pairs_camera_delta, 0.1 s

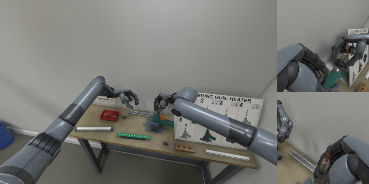R 110 92 720, -40 73 55, -9 -63 77, 23, tips 17 28 123, 25 67 124, 6 66 124, -14 43 56. L -27 71 709, 63 77 -4, -64 49 -59, 28, tips 17 -25 124, 25 -69 125, 6 -69 125, -13 -40 66. Base. Camera 708, 0 -78 -63

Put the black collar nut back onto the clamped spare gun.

R: position x=+0 y=+7 z=+6 rotation rx=+0.1 ry=+0.0 rz=+0.1 grip=-15 thumb thumb_x=+1 thumb_y=+15 thumb_z=-4 index index_x=+1 index_y=-6 index_z=-2 middle middle_x=-1 middle_y=-8 middle_z=-3 ring ring_x=+0 ring_y=+0 ring_z=+0 | L: position x=+0 y=+0 z=+0 grip=-1 thumb thumb_x=+0 thumb_y=+0 thumb_z=+0 index index_x=+0 index_y=+0 index_z=+0 middle middle_x=+0 middle_y=+0 middle_z=+0 ring ring_x=+0 ring_y=+0 ring_z=+0 | base forward=+0 left=+0 turn_left=+0.0
